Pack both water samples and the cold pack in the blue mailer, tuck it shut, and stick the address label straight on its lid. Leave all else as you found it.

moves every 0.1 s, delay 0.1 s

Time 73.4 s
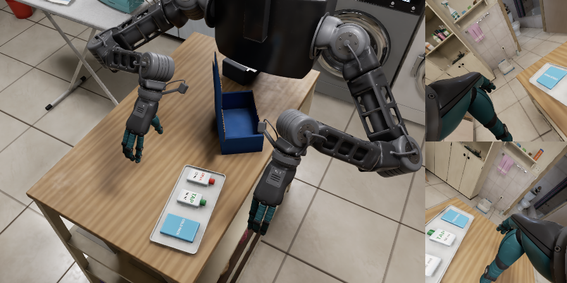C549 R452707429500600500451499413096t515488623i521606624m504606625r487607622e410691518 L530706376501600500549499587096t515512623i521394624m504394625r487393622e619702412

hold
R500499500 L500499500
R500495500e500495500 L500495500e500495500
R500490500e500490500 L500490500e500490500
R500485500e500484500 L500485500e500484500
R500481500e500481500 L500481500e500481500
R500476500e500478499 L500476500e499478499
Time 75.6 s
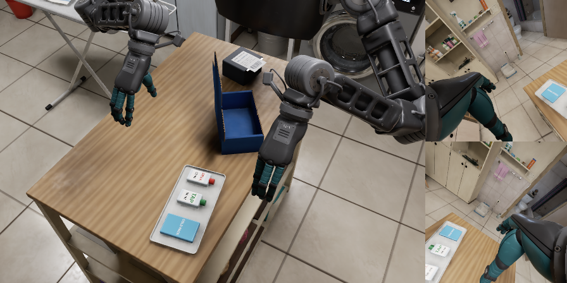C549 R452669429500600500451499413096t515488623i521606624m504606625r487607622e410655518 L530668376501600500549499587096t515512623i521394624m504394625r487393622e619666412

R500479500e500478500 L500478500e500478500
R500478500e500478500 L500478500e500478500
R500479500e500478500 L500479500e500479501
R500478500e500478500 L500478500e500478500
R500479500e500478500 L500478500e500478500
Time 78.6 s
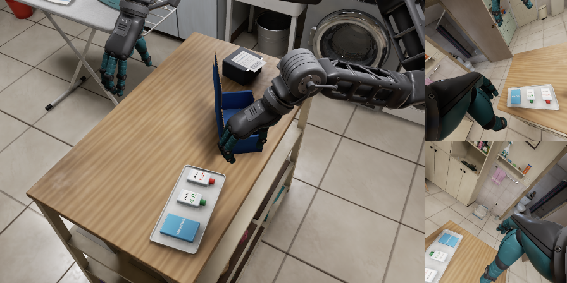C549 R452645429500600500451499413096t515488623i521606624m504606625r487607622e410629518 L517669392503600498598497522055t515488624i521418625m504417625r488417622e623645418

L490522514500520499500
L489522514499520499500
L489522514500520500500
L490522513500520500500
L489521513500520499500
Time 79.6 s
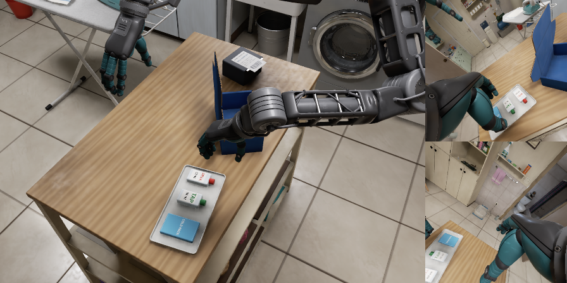C549 R452645429499600500451499413096t515488623i521606624m504606625r487607622e410629518 L506691406503600495588495454056t515489624i521418625m504417625r488417622e611650417

L489522513500520500500
L490521513499520499500
L490522513499520499500
L489522513500520499500
L489522513500520499500
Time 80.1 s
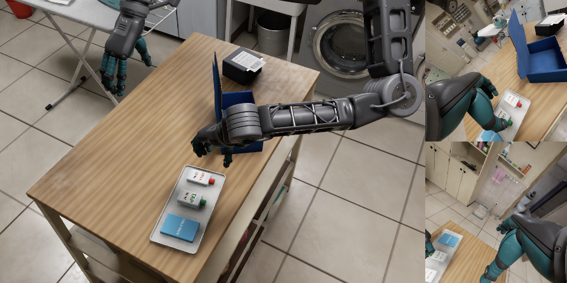C549 R452645429499600500451499413096t515488623i521606624m504606625r487607622e410629518 L501702412502600494567494426056t515489624i521418625m504417625r488417622e600653417

L489522513499520499500
L490522512499520499500
L490522512500520499500
L490523512500520500500
L490523511499520500500
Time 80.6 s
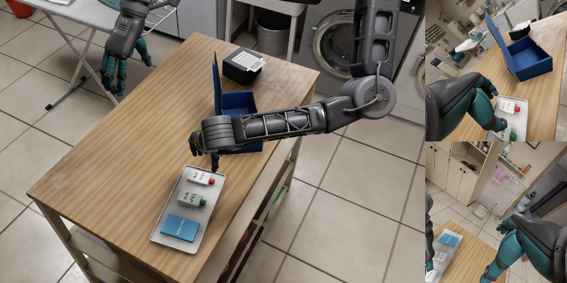C549 R452645429499600500451499413096t515488623i521606624m504606625r487607622e410629518 L495715419500600493534494406056t515489624i521418625m504417625r488417622e584654418

L491524511499520499500
L491523510499520499500
L491524510499520499500
L492525509499520499500
L493525507500520499500
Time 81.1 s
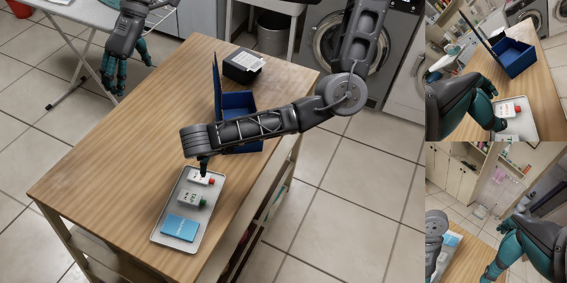C549 R452645429499600500451499413096t515488623i521606624m504606625r487607622e410629518 L491726424499600492503492400056t515489624i521418625m504417625r488417622e573654420

L495524505500520499500
L497522504499520499500
L497519503499518500500
L499512501499512500500
L500505500
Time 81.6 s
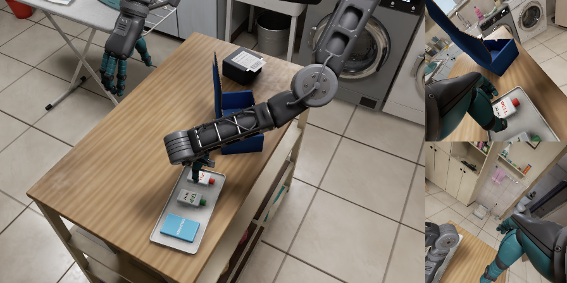C549 R452645429499600500451499413096t515488623i521606624m504606625r487607622e410629518 L488737426497600493470492405056t515489624i521418625m504417625r488417622e558652426

hold
hold
hold
L499509501
L499518501
L499520502e485496508
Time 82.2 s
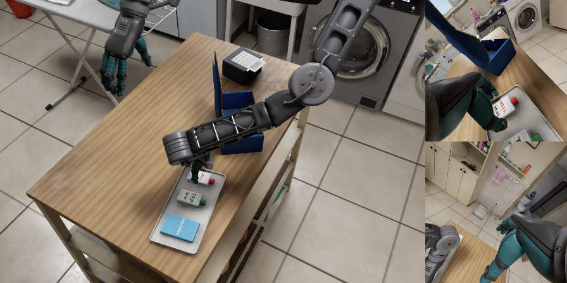C549 R452645429500600500451499413096t515488623i521606624m504606625r487607622e410629518 L488738426497600492468492406056t515489624i521418625m504417625r488417622e555652427

L500515500e488495504
L500507498
hold
hold
Lm500498501
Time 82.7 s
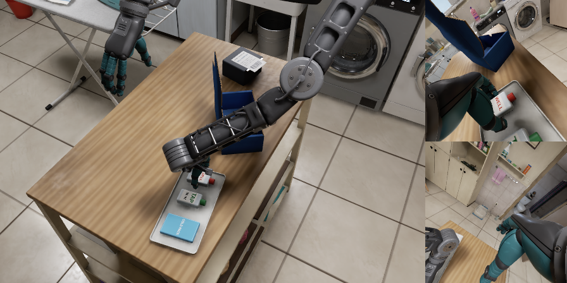C549 R452645429500600500451499413096t515488623i521606624m504606625r487607622e410629518 L488744426497600493468492405055t515489624i521418625m504419625r488417622e551651430

Li500498500
Lt500488500i500512500m500511500r500512500
hold
Lt500493500i500508500m500507500r500508500
Lt500496500i500500499m500499500r500503500
Lt500489498i500502499m500500499
Lt501485497i500505499m500502499
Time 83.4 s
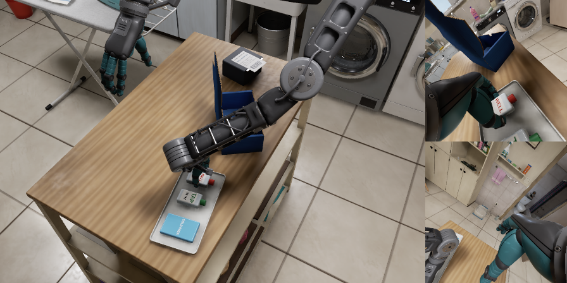C549 R452645429500600500451499413096t515488623i521606624m504606625r487607622e410629518 L488745427497600492468492405042t515483625i521426625m504426626r488427622e551651430

L501497499500496500500i500506499
L503490499501488500500t500486497i500509499m500506499r500503499e520502485
L508483497501482501500e536503477
L514478493501479501500t499487498e545504476
L520477491501479501500t499486497m500504499
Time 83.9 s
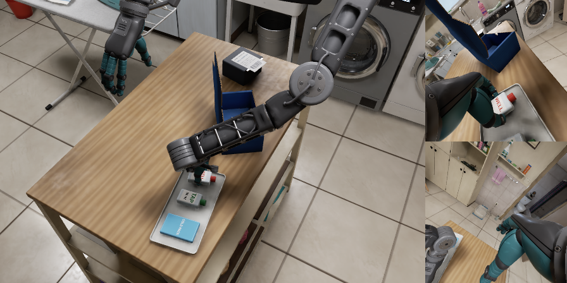C549 R452645429500600500451499413096t515488623i521606624m504606625r487607622e410629518 L489741426498600492482492402039t516480624i521426625m504426625r487427622e558652425

L524478489502479501500
L528481489502480501500
L530483489502479501500
L532484491501479500500
L533485492501480500500
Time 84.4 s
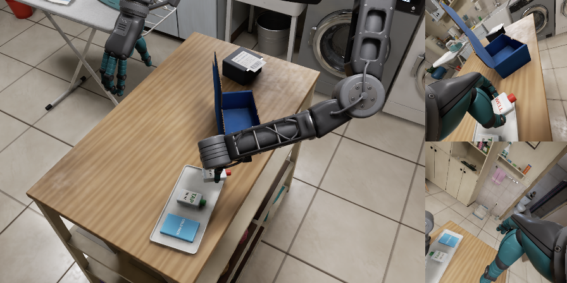C549 R452645429500600500451499413096t515488623i521606624m504606625r487607622e410629518 L501731421499600493518494402039t516481624i521426625m504426625r487427622e584653417

L533486497501480501500
L533488502502480501500
L532488510502479501500
L529489516501479501500
L525490524501480501500
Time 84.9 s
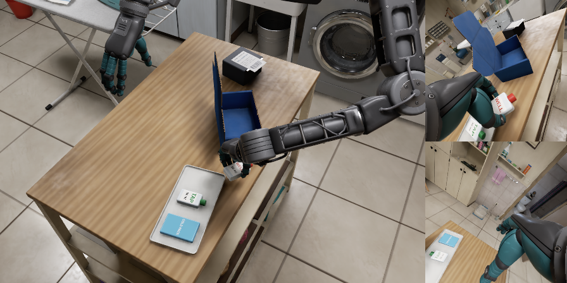C549 R452645429500600500451499413096t515488623i521606624m504606625r487607622e410629518 L518724420500600495551495414039t516481624i521426625m504426625r487427622e610651418

L520492529501480501500
L514493533502480501500e532492512
L511494534502479501500
L508495535501479501500
L506496537501479501500t498485497
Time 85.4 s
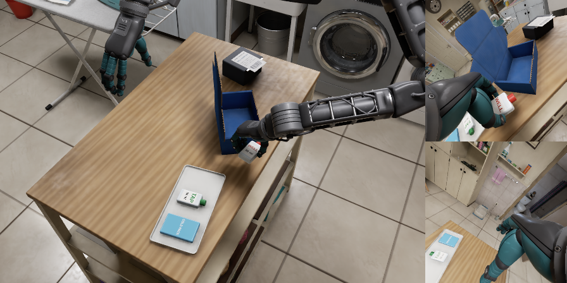C549 R452645429500600500451499413096t515488623i521606624m504606625r487607622e410629518 L527720435501600496578497438039t516481624i521426625m504426625r487427622e629647424

L503496538501480501500
L501497537502480501500
L499498537502480501500
L498499536501479501500
L496501536501479501500
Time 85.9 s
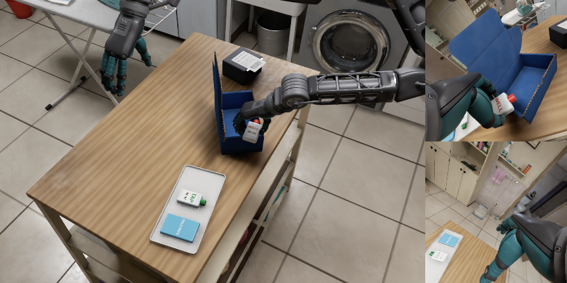C549 R452645429500600500451499413096t515488623i521606624m504606625r487607622e410629518 L529718453501600499595499469039t515481624i521426625m504426625r487427622e638650437

L494503535501479501500
L491507530501479500500
L489512523500479500500
L490512513500484500500
L495507506500492500500
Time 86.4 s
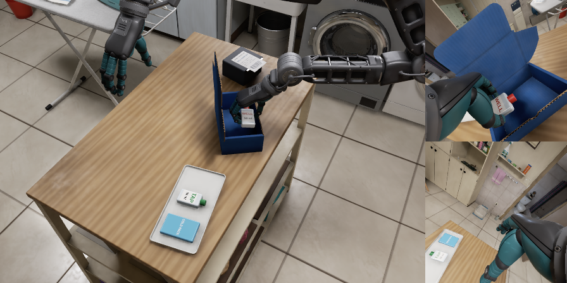C549 R452645429500600500451500413096t515488623i521606624m504606625r487607622e410629518 L525721469500600500600500505039t515481624i521426625m504426625r487426622e638660461

hold
hold
Lt500486498
L500502500
L499514499
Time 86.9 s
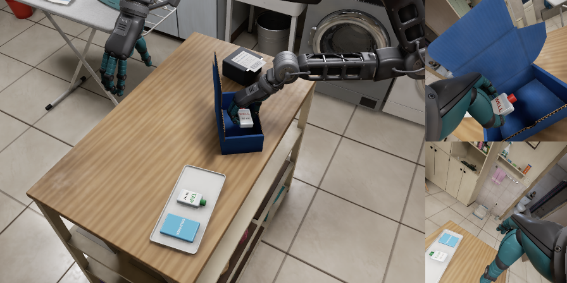C549 R452645429500600500451499413096t515488623i521606624m504606625r487607622e410629518 L524723471500600500599500512039t515481624i521426625m504426625r487427622e637661466

L498527498
L498535498
L498535498
L498533498
L498529498499501500500
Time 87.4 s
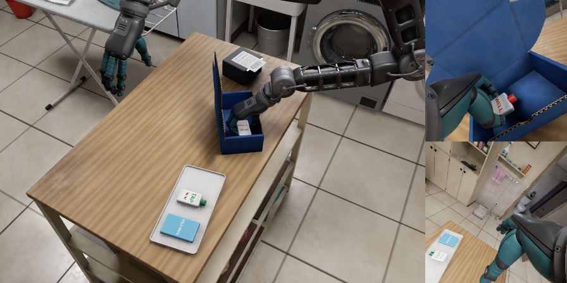C549 R452645429499600500451499413096t515488623i521606624m504606625r487607622e410629518 L523737470500600500599500512039t515481624i521426625m504426625r487427622e634663467

L499521500
L500514500
L500507500t501485497
hold
hold
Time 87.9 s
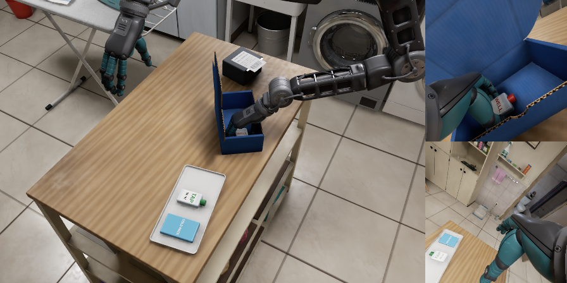C549 R452645429500600500451499413096t515488623i521606624m504606625r487607622e410629518 L523745469500600499599500511039t515481624i521426625m504426625r487427622e631665468

Lt501489498i499506499m500503499r501502500
L500500500t500496500i500502500m500501500r500501500
L500499500t500501500i500499500m500499500r500499500
L501495500t500503500i500497500m500497500r500497500
L501476500t500505500i500495500m500495500r500495500
L503454498t500508500i500492500m500492500r500491500
L507442495t500506500i500494500m500494500
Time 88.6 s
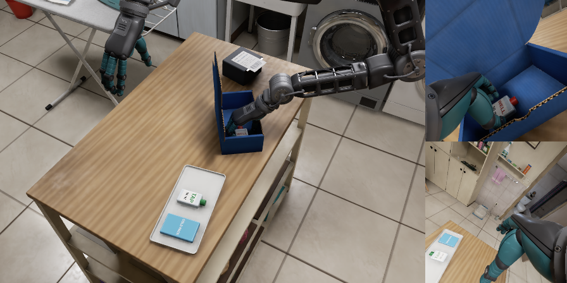C549 R452645429500600500451499413096t515488623i521606624m504606625r487607622e410629518 L523739469500600499599500511048t515485624i521422625m504422625r487422622e632664467

L511443491501499500500t500503500e520484484
L518454480501497500500e522480479
L524469467500494499500
L524491455500489499500
L517507449501484499500
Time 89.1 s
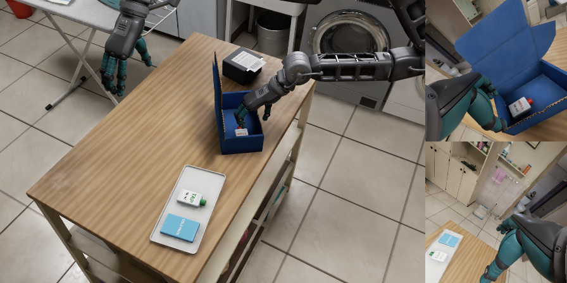C549 R452645429500600500451499413096t515488623i521606624m504606625r487607622e410629518 L531717460501600500599499517057t515490624i521417625m504417625r487416622e643655459

L506517445501482499500
L496519444501481499500
L485517444501481499500
L476513446501480499500
L466508451500481499500
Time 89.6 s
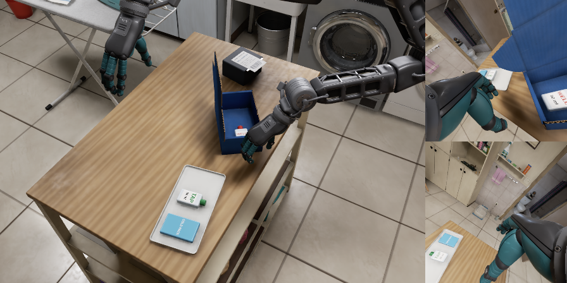C549 R452645429500600500451499413096t515488623i521606624m504606625r487607622e410629518 L531724432502600503588497547057t515490624i521417625m504417625r487416622e641656456

L459505456500481498500
L453502462500481498500e440529500
L449502468500480499500e435525500
L445503475500481499500
L443505481500481499500
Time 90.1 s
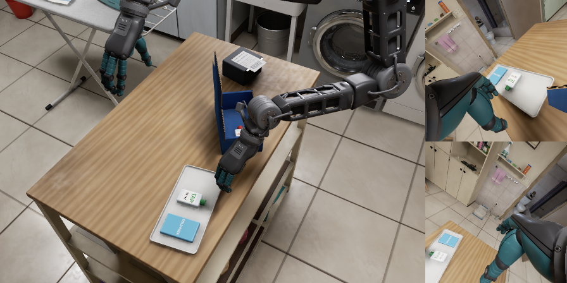C549 R452645429499600500451499413096t515488623i521606624m504606625r487607622e410629518 L510727412503600505567494574057t515490624i521417625m504417625r487416622e614671456

L442509488500481499500e432505492
L444515494500481499500e437497482
L454524497500481499500e443494488
L465529501500482500500e450494502
L482522503500488500500
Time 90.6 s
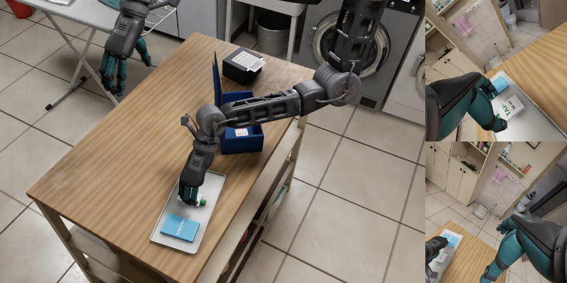C549 R452645429499600500451499413096t515488623i521606624m504606625r487607622e410629518 L483735408503600507539492592057t515490624i521417625m504417625r487416622e581673452

L493509501
hold
hold
hold
L501510501
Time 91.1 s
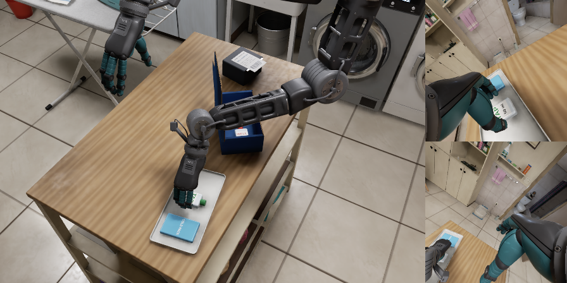C549 R452645429500600500451499413096t515488623i521606624m504606625r487607622e410629518 L480739408503600507533492594057t515490624i521417625m504417625r487416622e573672454

L500518502501501500500
L500520503
L500514501
L501508500
hold
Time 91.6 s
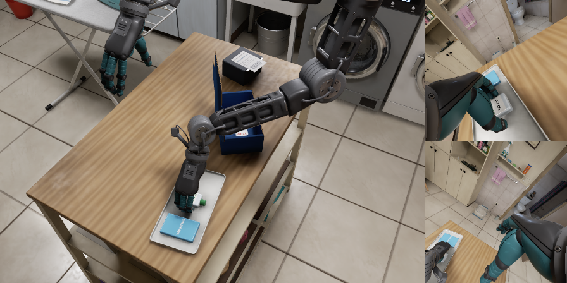C549 R452645429500600500451499413096t515488623i521606624m504606625r487607622e410629518 L480746409503600508533492594057t515490624i521417625m504417625r487416622e572672454

hold
Lt500493500i500506500m500506500r500506500
L500500500t500487500i500512500m500512500r500512500
Lt500488500i500512500m500512500r500512500
Lt500497500i500501500m500500499r500505500
Lt501492498i500502499m500500499r500502499
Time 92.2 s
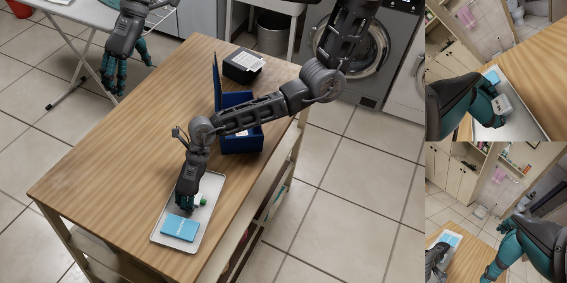C549 R452645429500600500451499413096t515488623i521606624m504606625r487607622e410629518 L480746409503600508533492594041t515482625i521426626m504427626r487427622e572672454

Lt501485497i500505499m500501499r500502499
L501498500500501500500i500507498
L507489502500506500500t500486497i500510498m500505499
L517478505499511500500
L531472510499514501500i500509499
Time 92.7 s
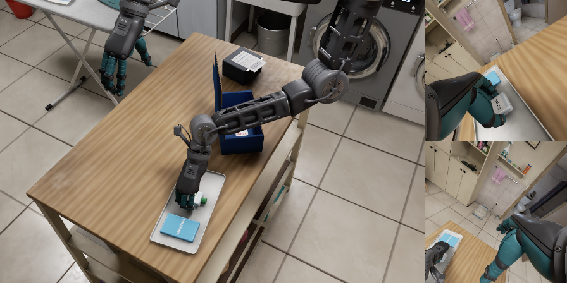C549 R452645429499600500451499413096t515488623i521606624m504606625r487607622e410629518 L482743409503600508538492592039t516480624i521425625m504426625r487426622e574672454

L541470514499514501500
L547473517500514501500
L548475520500514501500e564494495
L548479524500515500500
L548481529500515500500
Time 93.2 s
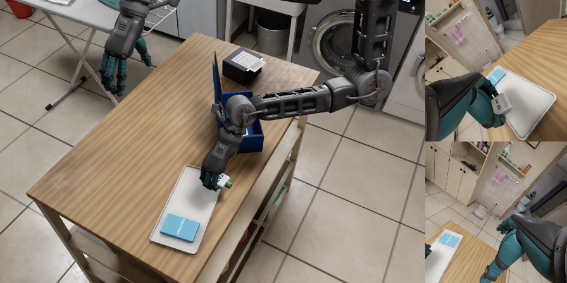C549 R452645429500600500451499413096t515488623i521606624m504606625r487607622e410629518 L505728418503600505562495578039t516480624i521426625m504426625r487427622e608672453

L544484535500515501500
L541487539500514501500
L535490544500514501500
L529492549500514500500
L521494553500514500500t499486498e528484506
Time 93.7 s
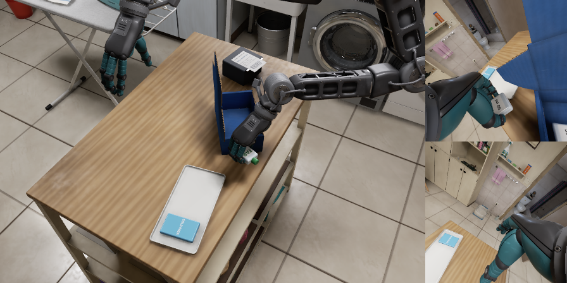C549 R452645429500600500451499413096t515488623i521606624m504606625r487607622e410629518 L523722436502600503578496562039t516480624i521426625m504426625r487427622e630664455

L515496556500514501500
L509498556500514501500
L505500558499515501500
L499501558499515501500
L496502558500514501500
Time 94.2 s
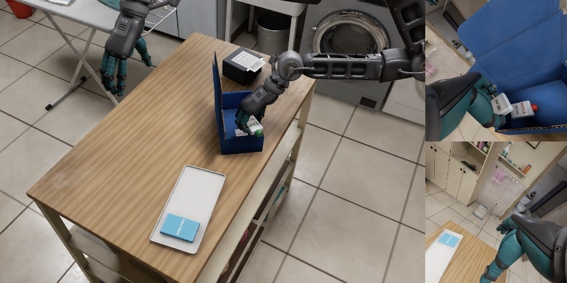C549 R452645429500600500451499413096t515488623i521606624m504606625r487607622e410629518 L528721465502600501591498541039t515481624i521426625m504426625r487427622e639659461

L492503557500514501500
L489504556500514501500
L486505552499515501500e483513513
L486506544499514501500e481513509
L490505527500509500500
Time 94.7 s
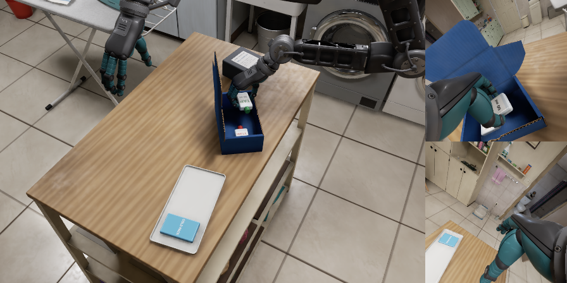C549 R452645429500600500451500413096t515488623i521606624m504606625r487607622e410629518 L523723492500600500599500517039t515481624i521426625m504426625r487427622e634663470

hold
L500500501
hold
hold
L499518499
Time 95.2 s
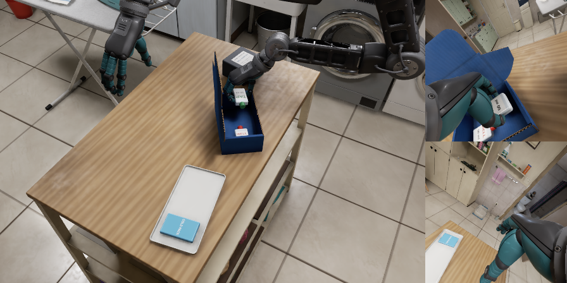C549 R452645429500600500451499413096t515488623i521606624m504606625r487607622e410629518 L521724497500600501599499512039t515481624i521426625m504426625r487427622e631666471

L497537498
L495548497500501501500
L495544498
L497534498
L499521499
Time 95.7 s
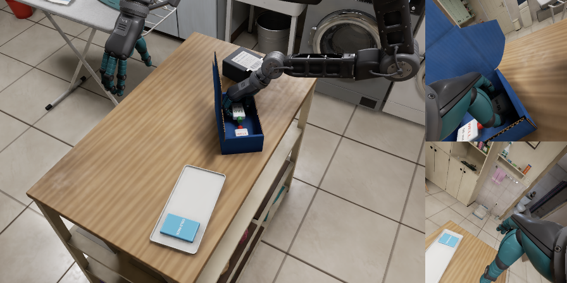C549 R452645429499600500451499413096t515488623i521606624m504606625r487607622e410629518 L520742496500600501599500511039t515481624i521426625m504426625r487427622e627667472

L500510500
hold
hold
hold
Lt500493499i500504500m500502500r500501500
L500499500t501500500i500501500m500501500r500501500
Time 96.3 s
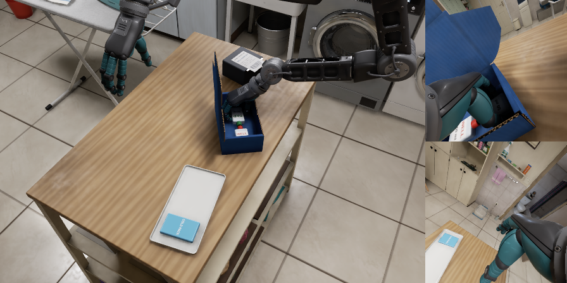C549 R452645429500600500451499413096t515488623i521606624m504606625r487607622e410629518 L520746496500600501599500511039t514481624i521426625m504426625r487427622e626668473

L500498500t500502500i500498500m500498500r500498500
L500494499500499500500t500504500i500496500m500496500r500496500
L501476498500493500500t500510500i500490500m500489500r500489500e507496506
L502456495500486500500t500509500m500492500e513493514
L505445489500482500500t500505500e516490518
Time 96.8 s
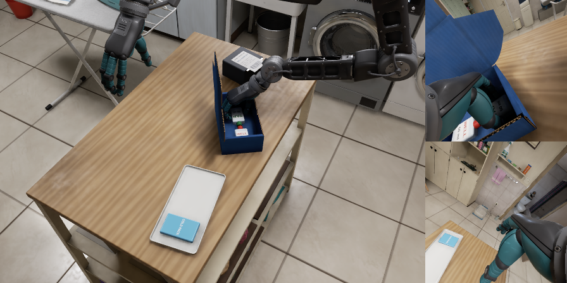C549 R452645429500600500451499413096t515488623i521606624m504606625r487607622e410629518 L520742495500600501599500514050t515486625i521421626m504421625r487421622e627668473

L507447481500481499500i500499500e516490516
L510454470500481499500e515490510
L512462461500481500500e514491503
L513473452499481500500e513492497
L512484447499481500500e509494493
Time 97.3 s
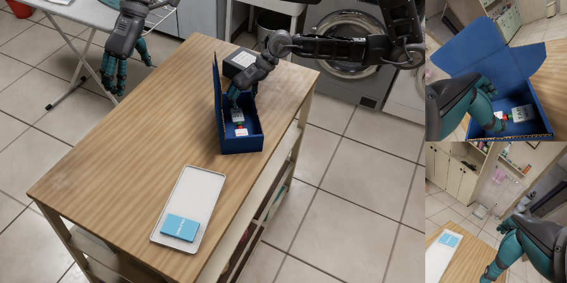C549 R452645429500600500451499413096t515488623i521606624m504606625r487607622e410629518 L524718485500600501590500544060t515491625i521416626m504416625r487415622e635663479

L510494444500481499500e504497491
L507500443500482499500
L502504442500482500500
L498506443499482500500
L494508443499481500500
